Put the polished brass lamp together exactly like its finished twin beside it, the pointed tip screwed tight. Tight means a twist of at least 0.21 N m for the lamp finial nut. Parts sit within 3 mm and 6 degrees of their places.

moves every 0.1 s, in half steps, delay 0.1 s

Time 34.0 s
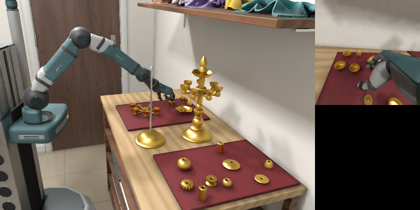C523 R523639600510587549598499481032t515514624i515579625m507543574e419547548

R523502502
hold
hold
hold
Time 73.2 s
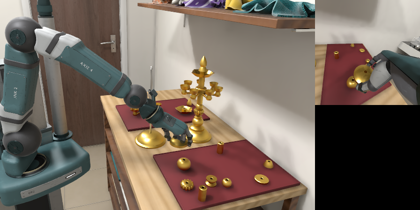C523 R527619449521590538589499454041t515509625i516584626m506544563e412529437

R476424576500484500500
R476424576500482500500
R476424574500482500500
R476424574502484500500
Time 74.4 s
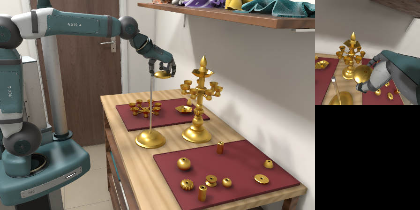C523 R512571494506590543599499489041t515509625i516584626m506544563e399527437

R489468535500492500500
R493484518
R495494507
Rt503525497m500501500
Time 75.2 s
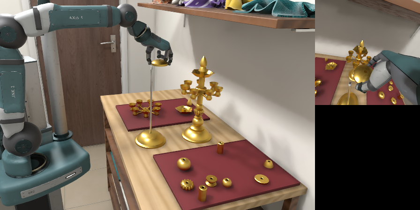C523 R509561504502590544600499496041t517508625i516584626m506545563e401527438

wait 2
R486500511500496500500
R470502524500492500500
R462502534500490500500
R464504534500490500500
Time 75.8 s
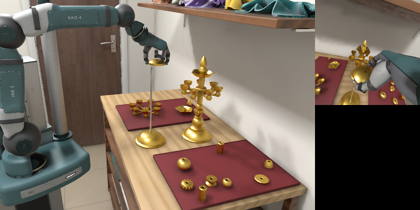C523 R505562507501590544600499500041t517508625i516584626m506545563e400527437

R476512523500492500500
R488518511
R495520505
R498518502
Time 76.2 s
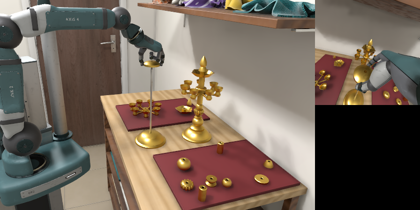C523 R501565511499590544600499504041t517508625i516584626m506545563e398527436

R498524500
R500536500
R500558500
R500582500
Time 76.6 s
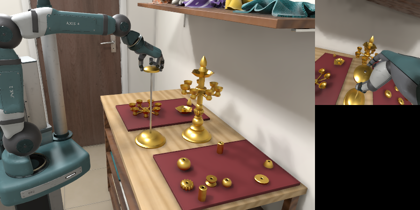C523 R501572511499590544600499504041t517508625i515584626m506545563e398527436

R500596500
R500600500
R500602498t501525497
R498602498
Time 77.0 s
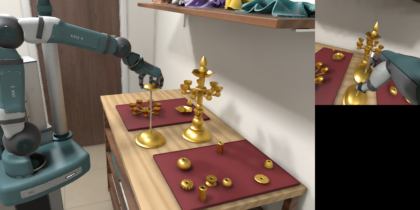C523 R501589511499590544600499504041t517508625i515584626m506545563e399527437

R500602500
R500602500
R500602500
R500600498
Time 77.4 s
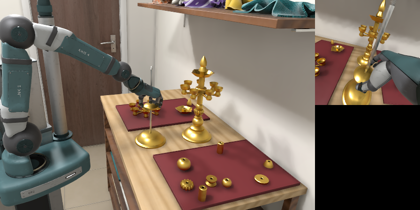C523 R501614511499590544600499504041t516509625i515584626m506545563e406528441

R500600498
R500600498
R500584500
R500564500
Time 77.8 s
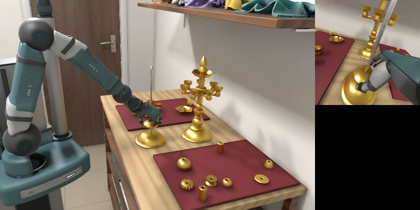C523 R501636511499590544600499504041t516509625i515584626m506545563e416530448

R500542498
R500526498t501519498i501482498
R500512498t500506500i500494500
Rt500499500i500501500
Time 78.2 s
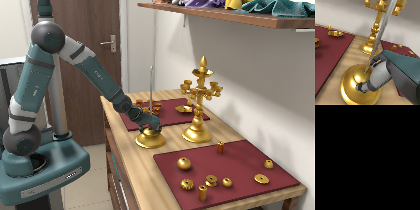C523 R501644511499590544600499504042t516508625i515584626m506545563e423533452

Rt500497500i500503500
Rt500496500i500505500
Rt499493500i500509500m500499505
Rt499492500i500508500m500500506
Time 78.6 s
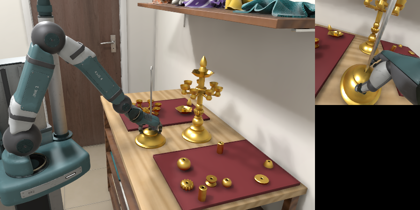C523 R501644511499590544600499504048t516504625i515589626m506545563e423533452

Rt499495500i500504500m500500506
Rt499500500i499500500m500500506
Rt500502500i500499500m500499505
Ri500499500
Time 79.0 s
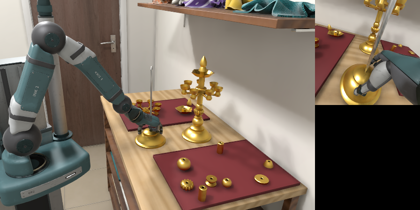C523 R501644511499590544600499504056t515499625i515595626m506544572e423533452

hold
Rm500500501
R500498498
R501494485500504500500
R504488469500508500500
R512484445500512500500
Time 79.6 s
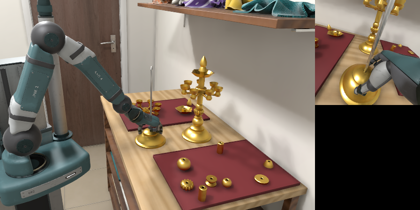C523 R501644511499590544600499504054t515500625i515594626m506544574e422533451

R520480425500518500500
R530480413502524500500
R536482405504526499500t500504500i500496500
R544484404502526500500
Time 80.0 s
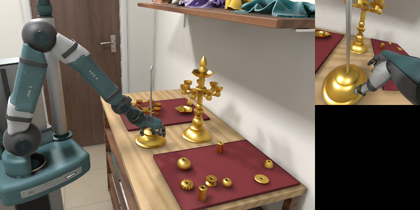C523 R505640496505589545600499491054t515500625i515594626m506544574e419531446

R546486403502526500500
R546488403502526498500t500503500i500496500
R548490403504526497500t500499500i500501500
R550492403504526497500t500506500i500495500m500500499
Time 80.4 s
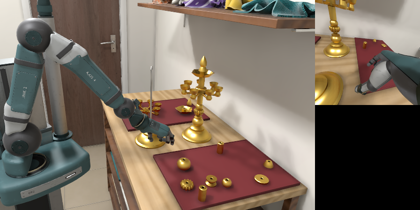C523 R514637477514588545596499472048t515504625i515589626m506544574e418530441

R548496403502526500500t500503500i500498500m500499500
R545502408502524500500t500506500i500493500m500500499
R541508417502520498500t500499500i500501500m500500501
R530510435502516498500t500508500i500492500m500500499
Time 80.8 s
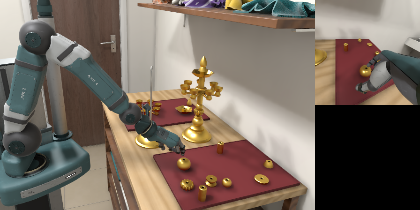C523 R524636458522587544589500455042t515508625i515585626m506543574e422531438

R520508455500510498500t500498500i500502500m500500501
R509504476
R504500489500502500500
hold
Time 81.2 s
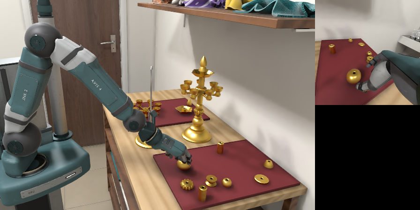C523 R529637448527587542585499448041t515509625i515585626m506543574e426532437

R500500498
hold
hold
hold
R506504511500498500500
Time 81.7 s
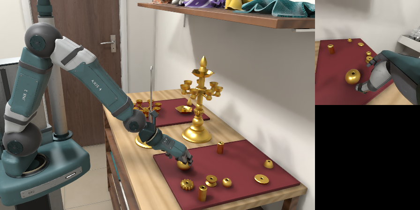C523 R529637448527587542585499448043t515507625i515586626m506544575e426532437

R512508522500496500500
R518514529500494500500
R516516529500494500500
R512520522
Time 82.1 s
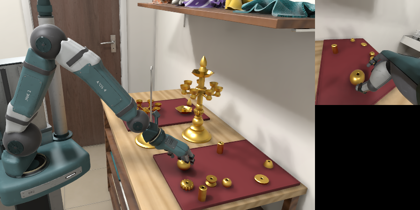C523 R532640452525587543587499450043t515507625i515586626m506544575e429533437

R507522513500498498500
R504524509500498498500
R504526507500498500500
R504524507
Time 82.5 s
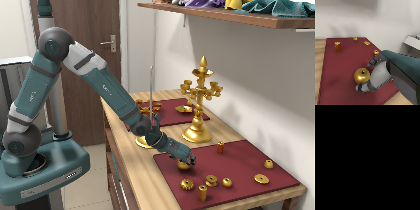C523 R533644455525587543588499452043t515507625i515586626m506544575e434536439

R503520506t500504500i500496500
R501512504t500510500i500490500
R500506502t500510500i500490500
Rt500510500i500489500
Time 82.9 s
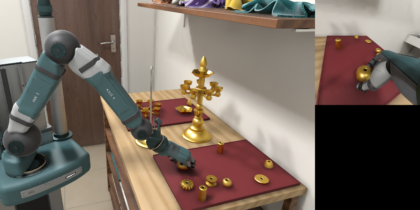C523 R534648456525587544588499453034t515513625i515580626m506544575e437537439

Rt500500499i500498500
Rt500506499i501490498m500500498
Rt501517497i502480496m500500497
Rt502525495i503474493m500500497
Rt502525495m500500497
Rt502528494i503473493m500500497
Rm500500497
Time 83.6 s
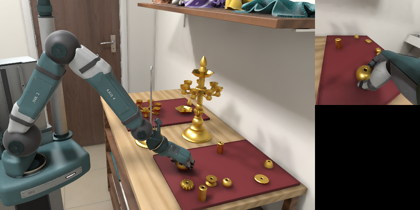C523 R534649456524587544588499453029t515516624i515574625m506544571e438538439

Rm500500497
R500496500m500500497
hold
Rm500500497
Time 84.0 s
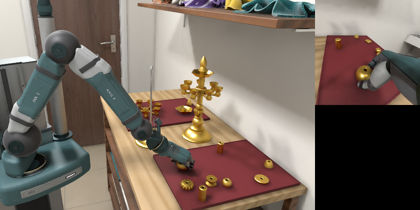C523 R534648456524587544588499453028t515516624i515574625m506544567e438538439

hold
hold
R498484500m500501498
R494468503500498500500
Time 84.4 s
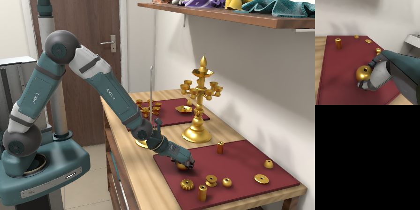C523 R534648456524587544588499453028t515516624i515574625m506544564e438538439

R491446514500496500500
R484428523500494500500
R478414535500492500500
R474408542500490500500
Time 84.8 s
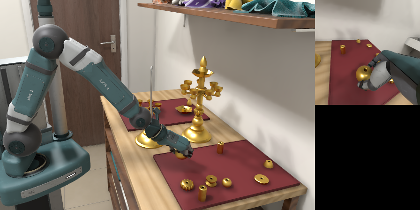C523 R532636460523587544589499455029t515516624i515574625m506545563e429534439

R472406546500490500500
R471408549500488500500
R469408551500488500500
R470410553500488500500
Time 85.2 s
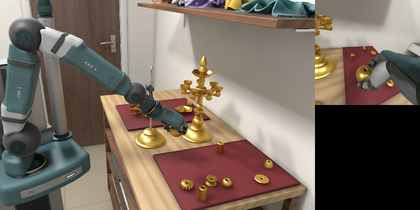C523 R526619468520587545592498462029t515516624i515574625m506545563e414529439

R470410553500488500500
R470410553500488500500
R470408553502488500500
R468408553502488500500
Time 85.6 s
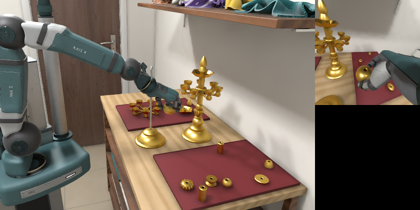C523 R519598480516587547596498471029t515516624i515574625m506545563e403528437

R468410553500486502500
R468410553500486502500
R468412555500486500500
R468412555502486500500
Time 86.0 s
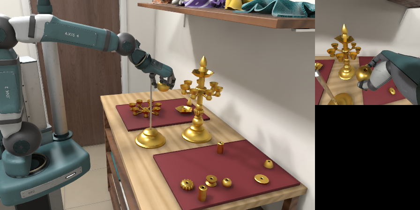C523 R513579490511587548598499480029t515516624i515574625m506545563e396527435

R466416558502486500500
R465424560500484500500
R466444558500484500500
R470464555500486500500
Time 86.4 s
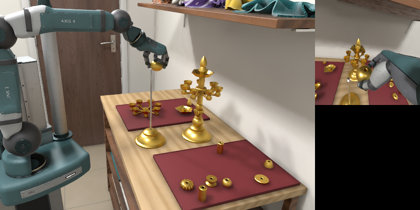C523 R506562502506587549600498491029t515516624i515574625m506545563e395527435

R475482548502490502500
R479492537502492502500
R488496521
R496498509
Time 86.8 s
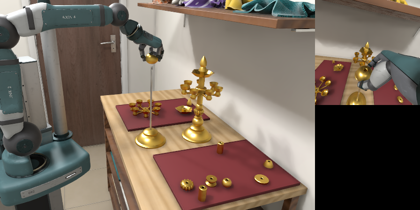C523 R501559511502587550600499498029t515516624i515574625m506545563e396527435

hold
hold
hold
R498498498
R498502498
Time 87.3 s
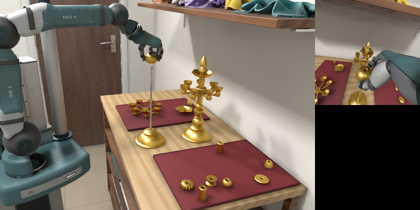C523 R501559511502587550600499498029t515516624i515574625m506545563e397527435

R500510498
R502516498
R502516498
R500520498
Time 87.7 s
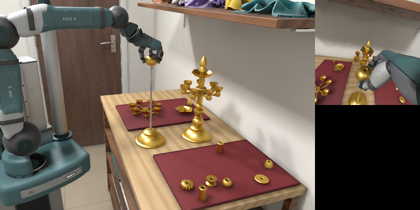C523 R501562511502587550600499498029t515516624i515574625m506545563e396527435

R498528498
R498548498
R500568498
R500586498
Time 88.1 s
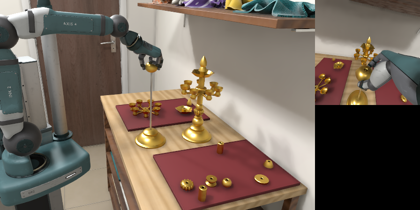C523 R501570511502587550600499498029t515516624i515574626m506545563e396527435

R498594498
R498594500
R500594498
R500596498
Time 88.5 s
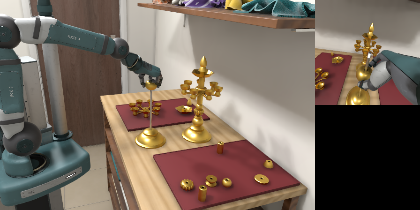C523 R501590511502586550600499498029t515516624i515574626m506545563e397527436

R500596498
R500596498
R500596498
R500594498
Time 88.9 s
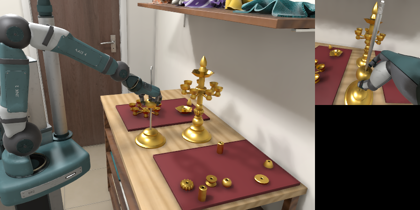C523 R501611511502587550600499498029t515516624i515574626m506545563e403528440

R498592498
R498582498
R500566498
R500546498
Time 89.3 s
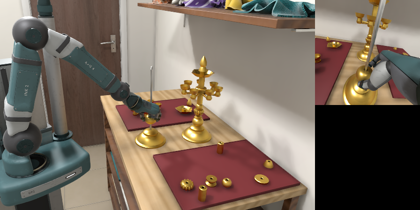C523 R501630511502587550600499498028t515516624i515574626m506545563e413529446

R500528498
R500516498t502514498i502486497
Rt500501500i500499500
Rt500498500i500502500
